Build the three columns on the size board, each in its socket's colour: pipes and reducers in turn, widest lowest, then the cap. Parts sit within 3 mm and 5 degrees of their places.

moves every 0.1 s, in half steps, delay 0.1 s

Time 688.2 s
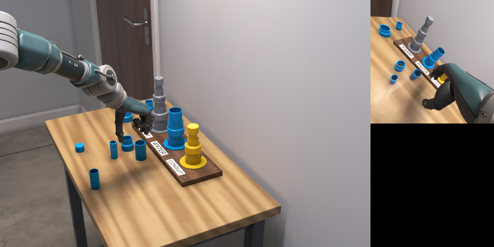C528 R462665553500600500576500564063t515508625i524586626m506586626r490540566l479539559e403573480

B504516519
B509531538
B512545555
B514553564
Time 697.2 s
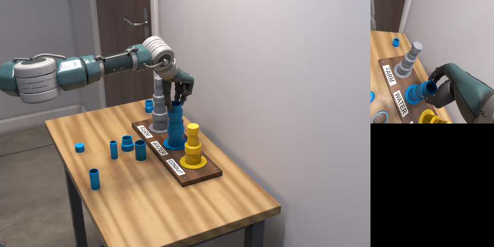C528 R491656583500600500554500584034t515520624i524569625m506570626r490543556l478541551e409610521

Rt500499500i500502500m500502500
Rt500498500i500503500m500502500
Rt500498500i500503500m500503500
Rt500493500i500509500m500509500r500499502l500499502
Ri500509500m500509500r500498506l501498505
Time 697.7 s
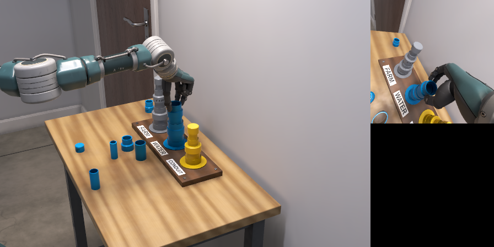C528 R491656584500600500554500584041t514517624i524573625m506573626r490543556l478541551e409610521

Rt501496500r500499505l500499504
hold
Rr500500502l500500502
R496496497r500500502
Rr500500502
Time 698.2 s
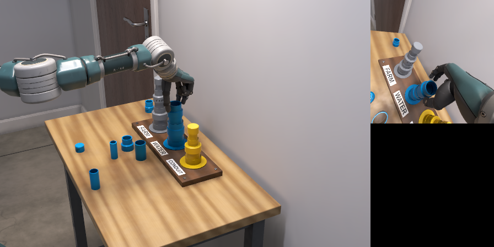C528 R491656584500600500554500584054t515512624i524581625m506581626r490542562l478540556e409610521

Rr500500502l501500502
Rr500500502
hold
R495496498t500499500i499501500m500501499r500499501l500500501
R492476498r500499501
R486454496i500501500m500501500
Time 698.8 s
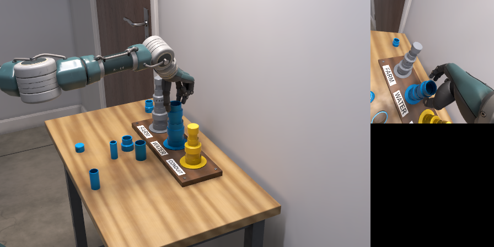C528 R491656583500600500554500584055t515512624i524581625m506582625r490541565l478539559e409610521

R469452490e481462486
R450468480e466452471
R441478471
R428492465
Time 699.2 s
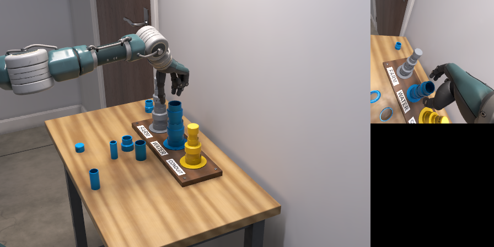C528 R486648581500600500554500584056t515511624i524582625m506583625r490540566l478539559e405602517

R416510460
R417538461
R431568467
R454590480
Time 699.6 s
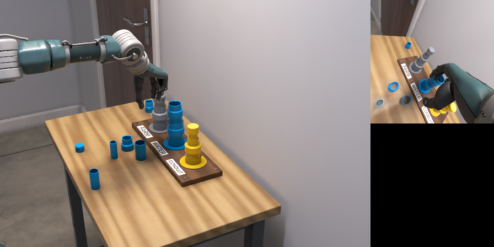C528 R471650573501600500554499584056t515511624i524582625m506583625r490540566l478539559e391593507

R474598489
R487586498
R494568501e517518506
R498540501
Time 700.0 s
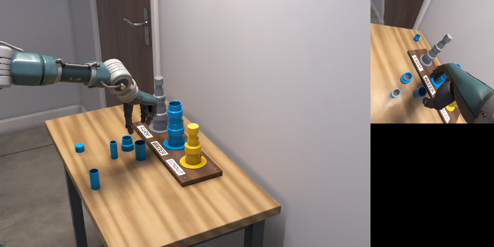C528 R464669570500600500554500584056t515511624i524582625m506583625r490540566l478539559e389596504

hold
hold
hold
hold
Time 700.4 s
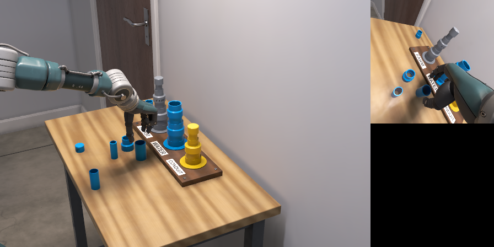C528 R464675570500600500554500584056t515511624i524582625m506583625r490540566l478539559e391596505

hold
hold
R499500503
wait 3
R499518498t500504500i500496500m500496500
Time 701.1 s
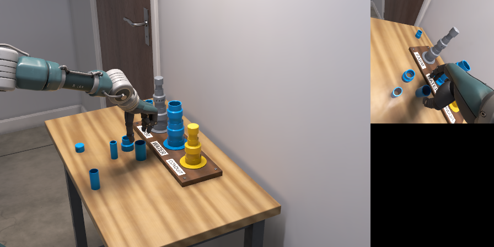C528 R465675571500600500554500584056t515511624i524582625m506583625r490540566l478539559e391597506

R498538497t500510500i500490500m500490500
R498546497t500512500i500488500m500488500
R499538498t500511500i500488500m500488500
R498522501t500509500i500495500m500495500
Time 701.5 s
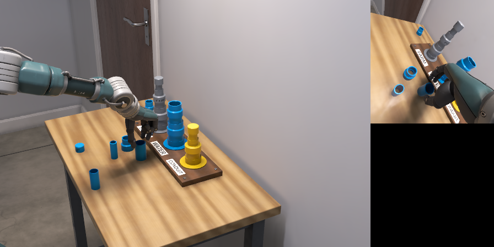C528 R465681570500600500554500584039t515519624i524573625m506574626r490540566l478539559e393599506

R498508501500500500500t500503500i500496500m500495500
Rt500504499m500497499
Rt501514496i499492498m500491497r500500498l501500498
Rt502525492i498488497m500488495r500500497
Rt502523493l501501497
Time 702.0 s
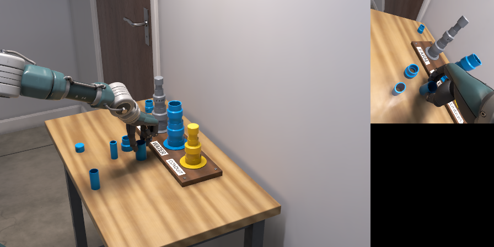C528 R465684570500600500554500584027t515525624i524567625m506567625r490540565l479539558e393601506

Ri498488496m499487495r500500497
Rt502521494i498489497m499488496r500500497l501500498
Rt502519494m500489496l500500498
Rt501518495i499491498m500490497r500500497l500500498
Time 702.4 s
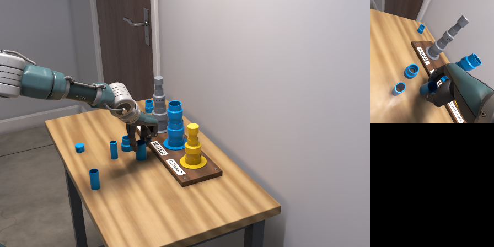C528 R465684570500600500554500584026t515525624i524566625m506567625r490540561l479540555e393601506

R497494499t501516496i499492498m500491497l500500498
R497472499m500492497r500501497l500501498
R498444501t501515496m500492497l500501498
R498418501i499493498r500501498l500501498
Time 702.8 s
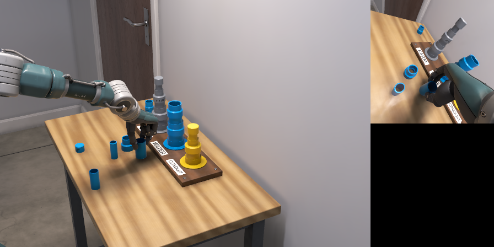C528 R465681570500600500554500584027t515525624i524566625m506567625r490541558l478541553e393600506

R499402503t501514496r500501499e482472496
R507396505t501514497m500493498r500501499e487474501
R516396509r500501499e499484507
R529402516t501516496m500492497r499501499e515496515
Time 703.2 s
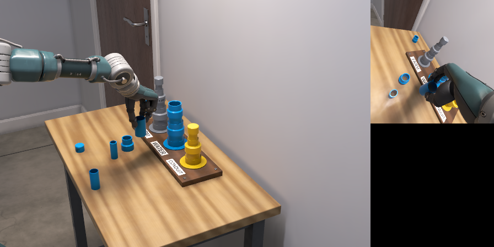C528 R466661570500600500554500584027t515525624i524566625m506567625r490542556l478541551e389594505

R542408522e531504524
R557420533e550516536
R567434538e562528546
R566454537e565532551
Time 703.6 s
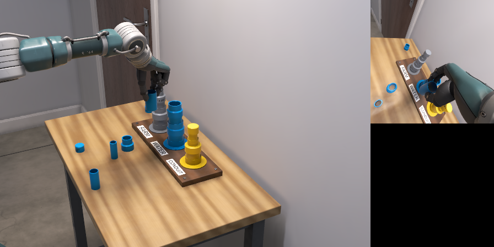C528 R476642575500600500554500584027t515525624i524566625m506567625r489543556l478541551e394593510

R559466532e555528550
R551474527e546518550
R539492522
R529512516
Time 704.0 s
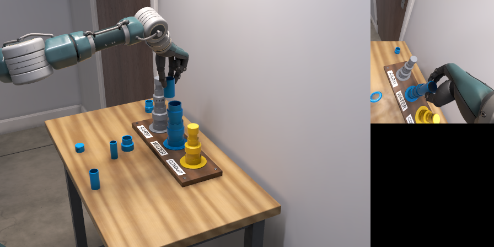C528 R488636582499600500554500584027t515525624i524566625m506567625r489543556l478541551e405598520

R515514510
hold
hold
hold
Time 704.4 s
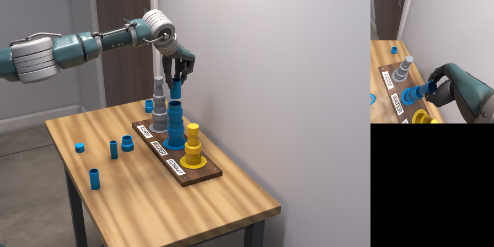C528 R492639584500600500554500584027t515525624i524566625m506567625r489543556l478541551e409599524

hold
hold
R495498498
hold
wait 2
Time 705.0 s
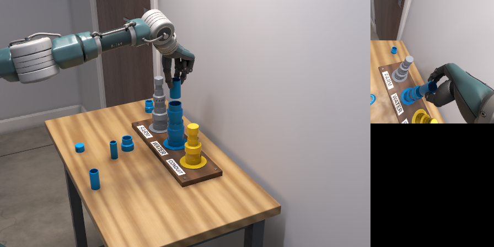C528 R491638584500600500554500584027t515525624i524566625m506567625r489543556l478541551e408599524

R493510499
R490522499
R490524499
R495518498
R496512500
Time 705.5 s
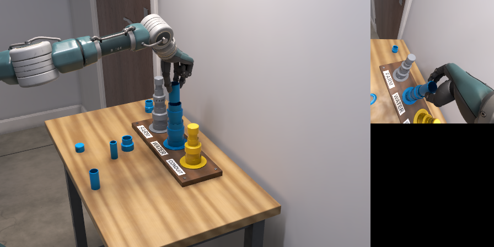C528 R491642584500600500554500584027t515525624i524566625m506567625r489543556l478541551e408601523

R496512500
R496512500
R496516497t501515496
R496516497
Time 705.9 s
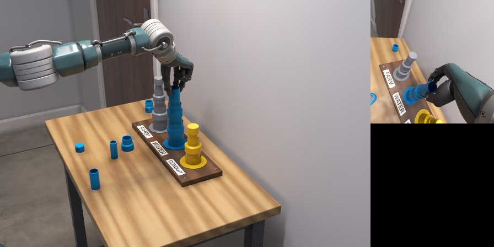C528 R491645584500600500554500584027t515525624i524566625m506567625r489543556l478541551e408603522

R496516497
R497510499
hold
hold
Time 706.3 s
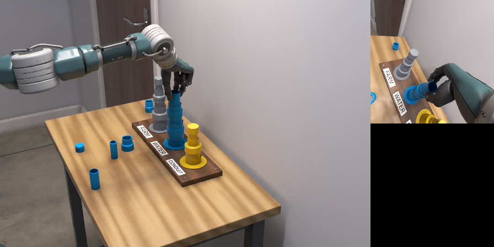C528 R491648583500600500554500584027t515525624i524566625m506567625r489543556l478541551e409605522

R495498498t501512497i499495498m500494498
Rt500504499i500498499m500498499
Rt500499500i500501500m500501500
Rt500499500i500501500m500501500
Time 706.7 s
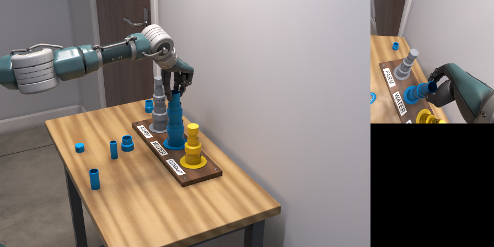C528 R491648583500600500554500584028t515524624i524566625m506567625r489543556l478541551e409605522

Rt500498500i500502500m500502500
Rt500498500i500503500m500502500
Rt500495500i500507500m500507500r500499501l500499501
Rt500493500i500509500m500509500r501497503l501498503
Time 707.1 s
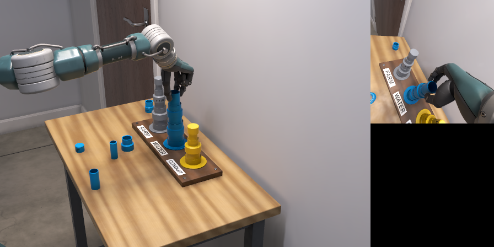C528 R491648583500600500554500584033t515521624i524569625m506570625r489543556l478541551e409605522

Rt500499500i500504500m500504500r500498506l501498505
R496480500t500497500i500504500m500503500r500499504l501499503
R495454498t500495500i500506500m500505500r500500503l500500502
R473438501m500506500r500500502l500500502e484462495
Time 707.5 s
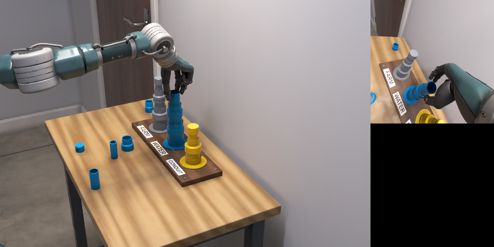C528 R491646584500600500554500584045t515517624i524577625m506577625r490540561l479539555e409604522

R438438504500496500500r500500502e466456475
R412462505499492498500r500500502e453466457
R400502505500490500500r500500502l501500502e450480450
R406544504499490503500r500500502
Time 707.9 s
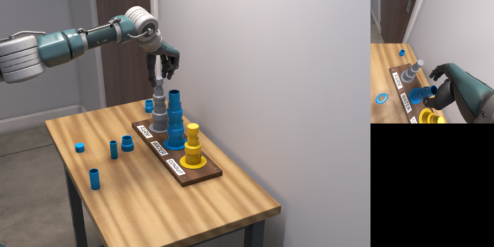C528 R478637584501600500551500586055t515512624i524582625m506582625r490540564l478539557e402596517

R420572503499488503500r500500502
R433590503500488500500l500500501
R443596504500488500500
R449596503501488502500
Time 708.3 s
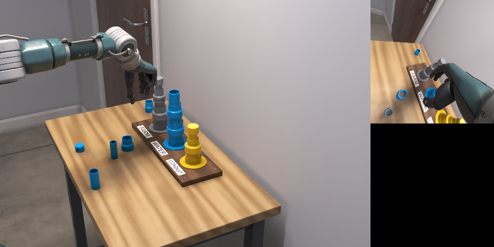C528 R463652585501600500544500590055t515512624i524582625m506582625r490540566l479539559e394594509

R454596503501488502500
R458584503500490500500
R467566502500492500500
R479538503
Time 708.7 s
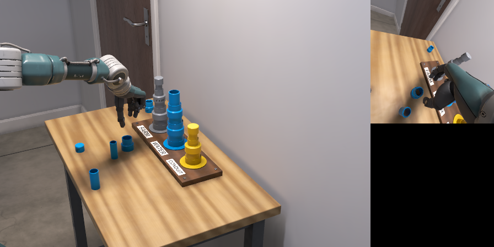C528 R454671585500600500537500593055t515512624i524582625m506582625r490540566l478539559e393597507

R489516501500498500500
hold
hold
hold
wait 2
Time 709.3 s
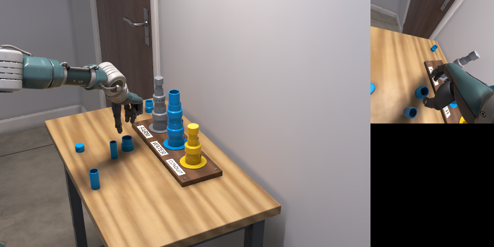C528 R453675585500600500536500593055t515512624i524582625m506582625r490540566l478539559e393598507

R500498500
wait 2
R498500501t500501500i500499500m500499500
R499514498t500506500i500494500m500494500
R500530496t500512500i500488500m500488500
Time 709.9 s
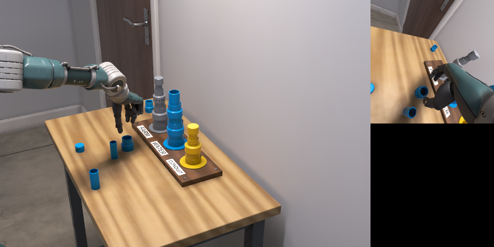C528 R453675585500600500536500593055t515512624i524582625m506582625r490540566l478539559e394598507

R500542496t500512500i500488500m500488500
R500544500t500510500i500489500m500489500
R498538501t500502500i500496500m500495500
R496530500t500503500i500497500m500497500
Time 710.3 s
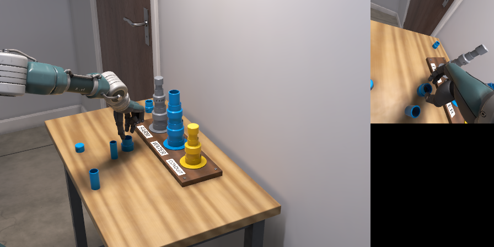C528 R453683585500600500536500593029t515525624i524568625m506569625r490540566l478539559e396601508

R496516500i499499500m500498499
Rt501509498i499496499m500496498r500500499l500500499
R498500501t501511497i499495499m500494498r500500497l501500498
Rt501512497l501500497
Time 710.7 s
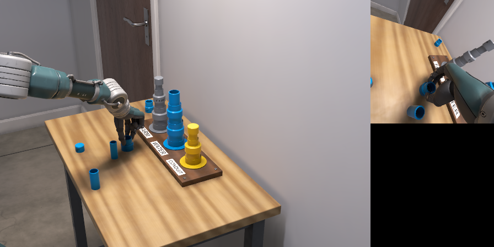C528 R453687585500600500536500593027t515525625i524567625m506566625r490540566l478539559e397603508

Ri499494499m500494499r500500497
Rt501513497m500493498r500500497l500500498
Rt501514497i499493499l500501498
Rt501516496i499493498m500492497r500501498l500501498
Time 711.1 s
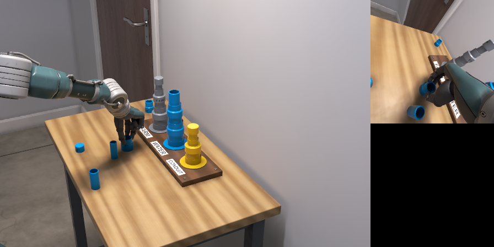C528 R453687585500600500536500593026t515525624i524566625m506566625r490540562l479539556e397603508

R498494501t501517496i499492498r500501498l501501498
R500470500m499492497r500501497l500501498e496488500
R503438501t501515496i499493498l500501498
R512410500t501514496r500501498l500501498
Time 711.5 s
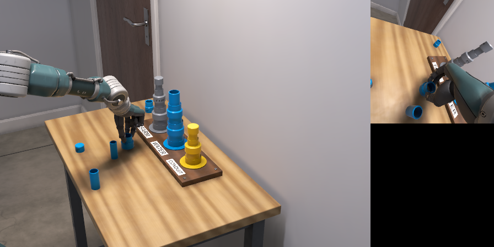C528 R454683585500600500536500593025t515526624i524566625m506566625r490541559l479541553e396601508

R523394501t501513497i499494498m500493498r500501498
R537388500m500494498
R541390500t501513497r499501499e507498508
R546392500r499501499
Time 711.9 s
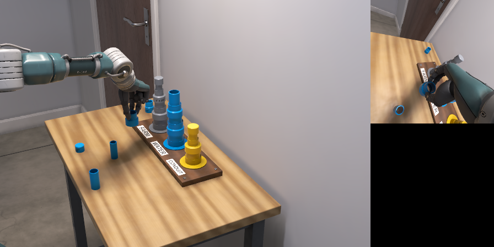C528 R459661585500600500536500593025t515526624i524566625m506566625r490542557l478541551e394598507

R548394501
R557400500499500498500
R564410499e547524540
R561436498e548522545
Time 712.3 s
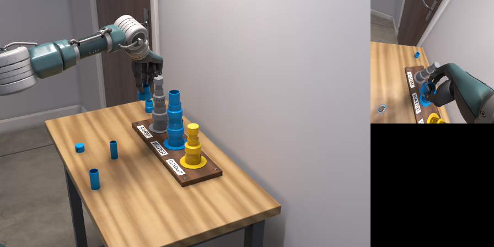C528 R470640584500600500536500593025t515526624i524566625m506566625r490542556l478542551e399600511

R556460499e543520545
R553474496e533502543
R552480494e523474546
R554488498
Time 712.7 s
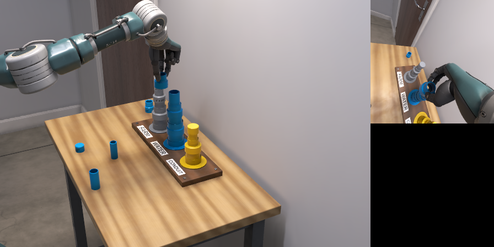C528 R483632584499600500536500593025t515526624i524566625m506566625r490543556l478542551e407603520

R550496500
R530502500
R509500500
hold
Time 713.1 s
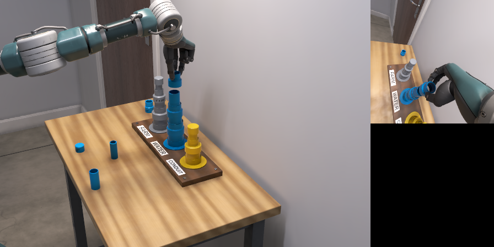C528 R492631584500600500535500594025t515526624i524566625m506566625r490543556l478542551e411597530

hold
R495500498500502500500
hold
R493508499
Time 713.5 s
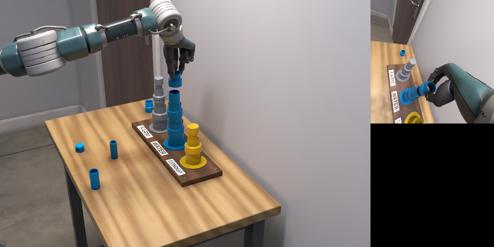C528 R492631584500600500536500593025t515526624i524566625m506566625r490543556l478542551e411597530

R488520500
R488524500
R492520498
R495514498
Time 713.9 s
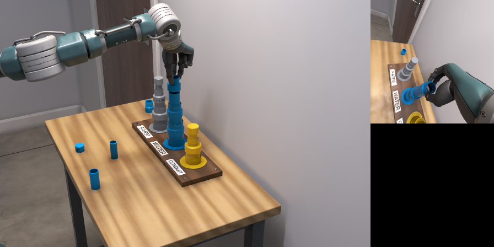C528 R491635584500600500536500593025t515526624i524566625m506566625r490543556l478542551e411599528

R495512498
R495512498
R496514497t500514497m500493498
R497516499
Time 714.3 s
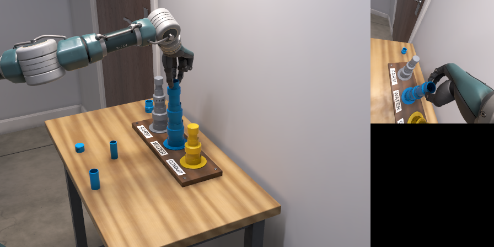C528 R491638584500600500536500593025t515526624i524566625m506566625r490543556l478542551e411601527

R497518499
R495514498
R495506498t501512497m500494498
hold
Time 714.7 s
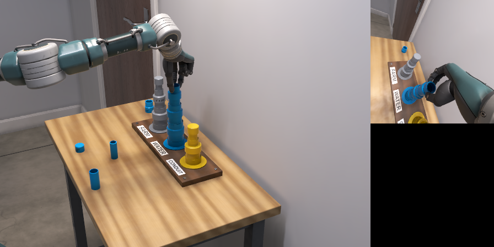C528 R491641584500600500536500593025t514526624i524566625m506566626r490543556l478542551e411603526

Rt501511497
Ri499495499m500495498
Rt500505499i499498499m500498499
Rt500500501i500501500m500501500
R495498498t500499500
Rt500499500i500502500m500502500
Rt500498499i500502500m500502500
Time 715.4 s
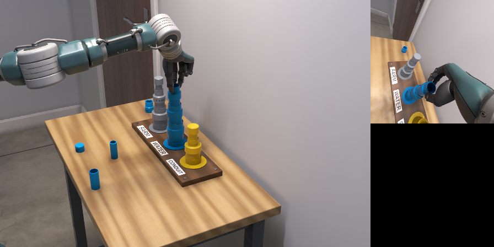C528 R491641584500600500536500593029t514523625i524567625m506567625r490543556l478542551e411603526

Rt500497500i500503500m500504500
Rt500492500i500509500m500510500r500498503l500499503
Rr500498506
Rt501496500i500506500r500498506
Rr500500502l501498503
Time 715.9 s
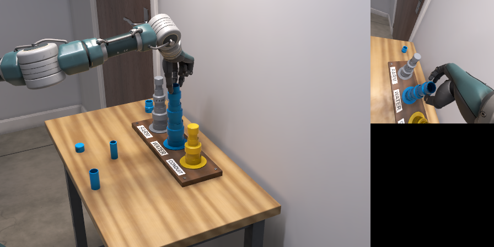C528 R491641584500600500536500593044t514517624i524575625m506576625r490541559l478541554e411603526

Rr500500502l501498503
R493498499r500500502l501499503
hold
Rr500500502l500500502
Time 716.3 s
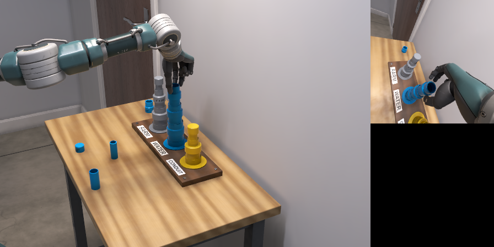C528 R491641584500600500536500593047t515516624i524577625m506578625r490540563l479539557e411603526

R495498498r500500502
Rr500500502
R495492498t500499500i500501500l500500501
R494468497
R488448491
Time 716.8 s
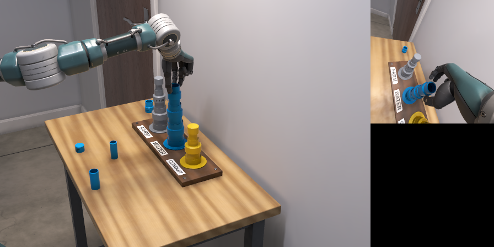C528 R490641583500600500536500593047t515516624i524577625m506578625r490540566l478539559e411603526

R477458483
R468482474
R464496472500498500500
R464496472e483530466
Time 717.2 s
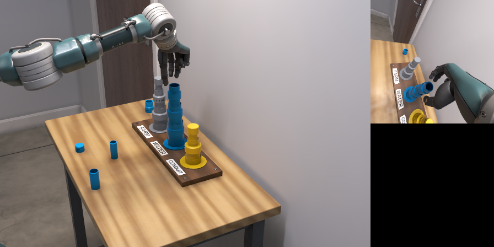C528 R487634580500600500536500593048t515515624i524578625m506578625r490540566l478539560e409604523

R462496473e476510465
R458502469
R452510463
R451518456
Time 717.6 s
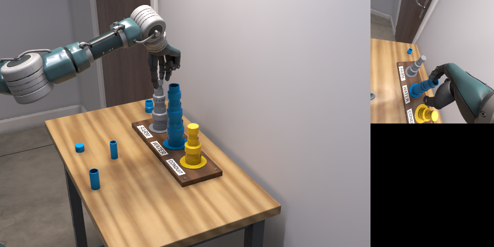C528 R480634574500600500536500593048t515515624i524578625m506578625r490540566l478539560e404606515

R444522449
R432528439
R422532429
R418538426
